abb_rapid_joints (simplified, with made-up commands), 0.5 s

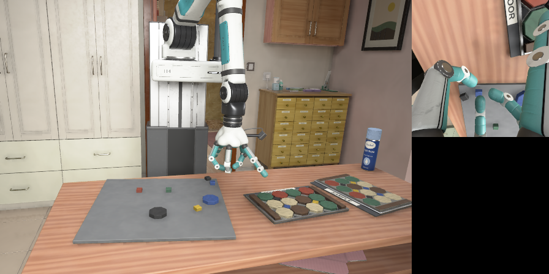R joints -21 50 119 2 11 76, 446 153 60, 0 0 -100, 55 -84 -1, 27, tips 0 -22 132, 113 -37 129, 13 17 133, -13 18 133, -113 -37 129. Torso joints 861. Base. Camera 1347 -52 412, -96 13 -26, 13 99 4
MoveAbsJ [-21.3,49.6,118.9,1.8,11.4,76.2], v10, fine, tool0;
g_MoveTo 27.4;
Set_thumb [0.0,-21.6,132.4];
Set_index [112.5,-36.6,129.5];
Set_middle [12.9,17.2,132.7];
Set_ring [-13.1,17.6,133.0];
Set_little [-112.8,-36.6,129.1];
Set_torso [860.9];
Set_base [0.0,0.0,0.0];

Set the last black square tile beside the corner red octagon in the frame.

MoveAbsJ [-14.3,48.9,127.9,-1.0,3.3,81.1], v200, fine, tool0;
g_MoveTo 27.5;
Set_thumb [0.0,-21.6,132.3];
Set_index [112.4,-36.6,129.6];
Set_middle [13.1,17.2,132.7];
Set_ring [-13.2,17.7,132.9];
Set_little [-112.9,-36.6,129.0];
